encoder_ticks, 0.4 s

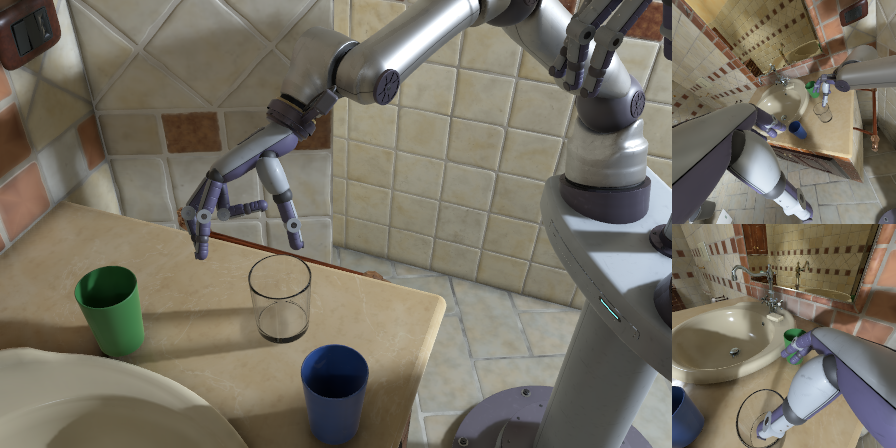R joints -26 50 63 -18 26 48, 707 61 1031, 7 58 -81, 100 -8 3, 100, tips 17 -7 137, 28 110 138, 6 110 138, -11 31 88. L joints -54 -2 83 -44 92 51, 347 183 1297, 0 0 -100, -99 -14 0, 106, tips 17 12 136, 28 -115 137, 5 -116 138, -18 -116 134. Camera 762 684 1592, -20 -73 -65, -97 25 1
1749,2615,2766,1847,2345,2596,100,17,-7,137,28,110,138,6,110,138,-11,31,88,1432,2030,2994,1552,3099,2628,106,17,12,136,28,-115,137,5,-116,138,-18,-116,134

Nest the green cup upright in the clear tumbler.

1808,2653,2755,1922,2181,2647,100,17,-7,137,28,110,138,5,109,138,-11,31,88,1432,2030,2994,1552,3099,2628,106,17,12,136,28,-115,137,6,-116,138,-18,-116,134
